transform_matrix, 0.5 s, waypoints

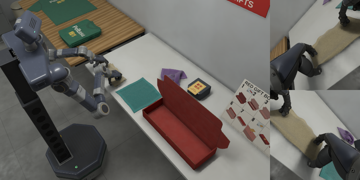R 474 -65 29, 0 0 -100, 98 18 0, 68, tips 15 5 124, 24 88 125, 6 88 125, -10 41 66, -22 39 60. L 475 129 29, 0 -1 -100, -99 17 0, 50, tips 15 -14 124, 24 -80 126, 7 -80 125, -10 -41 66, -22 -39 60. Base. Camera -84 -1287 1382, 34 58 -74, 81 -58 -7
right matrix: -0.179 0.984 -0.002 0.474 0.984 0.179 -0.001 -0.065 -0.001 -0.002 -1.000 0.029; gripper: 0.068; thumb: 0.015 0.005 0.124; index: 0.024 0.088 0.125; middle: 0.006 0.088 0.125; ring: -0.010 0.041 0.066; little: -0.022 0.039 0.060
left matrix: -0.165 -0.986 0.000 0.475 -0.986 0.165 -0.007 0.129 0.007 -0.001 -1.000 0.029; gripper: 0.050; thumb: 0.015 -0.014 0.124; index: 0.024 -0.080 0.126; middle: 0.007 -0.080 0.125; ring: -0.010 -0.041 0.066; little: -0.022 -0.039 0.060
base: 0.000 0.000 0.000

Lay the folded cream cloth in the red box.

right matrix: -0.456 0.890 -0.002 0.478 0.890 0.456 -0.001 -0.044 0.000 -0.003 -1.000 0.102; gripper: 0.069; thumb: 0.015 0.004 0.124; index: 0.025 0.088 0.125; middle: 0.006 0.089 0.125; little: -0.021 0.039 0.059
left matrix: -0.131 -0.991 0.018 0.478 -0.991 0.131 -0.010 0.153 0.008 -0.019 -1.000 0.116; thumb: 0.015 -0.015 0.124; index: 0.024 -0.079 0.126; middle: 0.007 -0.079 0.125; ring: -0.010 -0.041 0.065; little: -0.021 -0.039 0.060
